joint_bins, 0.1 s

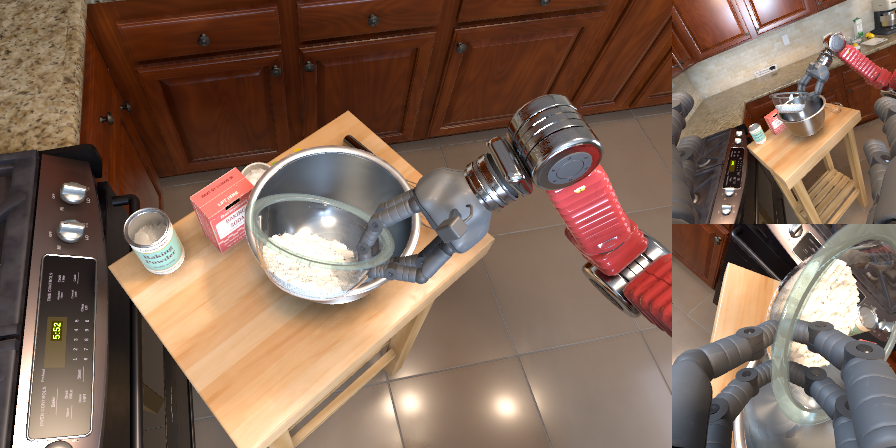R joints -17 34 63 136 -108 97 -140, 327 -509 1173, 74 8 -66, 51 -71 48, 0, tips 18 -8 144, 18 6 146, -18 5 145, -18 -11 147. L joints 50 14 -3 114 -73 88 -130, 408 50 1425, -11 -99 -7, -92 13 -37, 126, tips 18 74 147, 18 -74 147, -18 -74 147, -18 74 147. Torso joints 575. Camera 439 -246 1738, -12 -49 -87, -98 20 2

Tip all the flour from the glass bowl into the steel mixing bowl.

130 128 127 125 129 128 134 0 128 128 128 128 128 128 128 128 128 128 128 128 128 128 128 128 128 128 128 255 128 128 128 128 128 128 128 128 128 128 128 128 128
